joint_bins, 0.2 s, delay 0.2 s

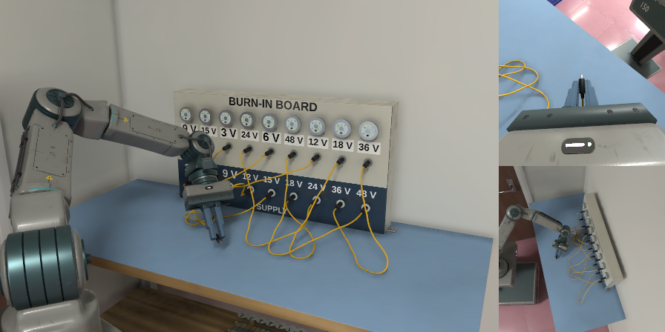R joints -62 61 -66 95 20 77 111, 505 74 54, -30 -57 -76, -89 46 0, 11. Torso joints 430. Base. Camera -253 -696 545, 72 63 -29, 66 -75 -2

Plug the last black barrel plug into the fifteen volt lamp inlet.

104 108 120 144 111 109 108 0 128 128 128 128
